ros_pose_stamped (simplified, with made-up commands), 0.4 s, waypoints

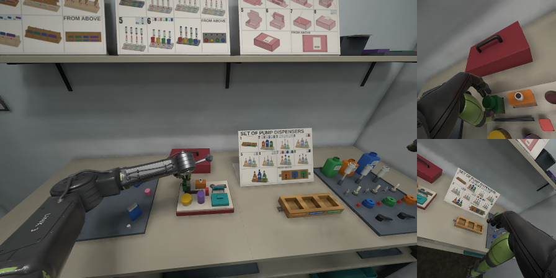R 334 -336 463, -1 0 -100, 100 0 -1, 96, tips 15 -12 123, 21 106 124, 4 106 125, -13 107 122, -28 104 102. L 570 203 90, 1 -2 -100, -83 -56 0, 35, tips 15 -22 124, 24 -71 125, 6 -72 125, -10 -40 66, -22 -39 59. Base. Head 10 30. Camera 112 14 605, 85 15 -51, 17 -99 0
right_pose: {position: {x: 0.3335, y: -0.3359, z: 0.4634}, orientation: {x: -0.707, y: -0.707, z: 0.004, w: 0.003}}
right_gripper: {position: 0.0960}
right_thumb: {thumb_x: 0.0150, thumb_y: -0.0121, thumb_z: 0.1231}
right_index: {index_x: 0.0211, index_y: 0.1057, index_z: 0.1242}
right_middle: {middle_x: 0.0040, middle_y: 0.1063, middle_z: 0.1253}
right_ring: {ring_x: -0.0125, ring_y: 0.1067, ring_z: 0.1216}
right_little: {little_x: -0.0281, little_y: 0.1044, little_z: 0.1022}
left_pose: {position: {x: 0.5698, y: 0.2034, z: 0.0898}, orientation: {x: 0.884, y: -0.467, z: 0.007, w: 0.005}}
left_gripper: {position: 0.0350}
left_thumb: {thumb_x: 0.0146, thumb_y: -0.0216, thumb_z: 0.1244}
left_index: {index_x: 0.0238, index_y: -0.0713, index_z: 0.1251}
left_middle: {middle_x: 0.0065, middle_y: -0.0719, middle_z: 0.1251}
left_ring: {ring_x: -0.0098, ring_y: -0.0401, ring_z: 0.0657}
left_little: {little_x: -0.0217, little_y: -0.0392, little_z: 0.0594}
base: {forward: 0.0000, left: 0.0000, turn_left: 0.000}
head: {pan: 0.171, tilt: 0.528}

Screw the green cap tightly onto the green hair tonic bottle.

right_pose: {position: {x: 0.3335, y: -0.3366, z: 0.4632}, orientation: {x: -0.707, y: -0.707, z: 0.004, w: 0.002}}
right_thumb: {thumb_x: 0.0149, thumb_y: -0.0120, thumb_z: 0.1231}
right_index: {index_x: 0.0211, index_y: 0.1056, index_z: 0.1243}
right_ring: {ring_x: -0.0126, ring_y: 0.1067, ring_z: 0.1216}
left_pose: {position: {x: 0.5704, y: 0.2027, z: 0.0896}, orientation: {x: 0.955, y: -0.296, z: 0.002, w: 0.005}}
left_gripper: {position: 0.0256}
left_thumb: {thumb_x: 0.0146, thumb_y: -0.0266, thumb_z: 0.1244}
left_index: {index_x: 0.0238, index_y: -0.0673, index_z: 0.1251}
left_middle: {middle_x: 0.0065, middle_y: -0.0669, middle_z: 0.1250}
left_ring: {ring_x: -0.0099, ring_y: -0.0402, ring_z: 0.0654}
left_little: {little_x: -0.0216, little_y: -0.0392, little_z: 0.0595}
base: {forward: -0.0001, left: 0.0001, turn_left: 0.000}
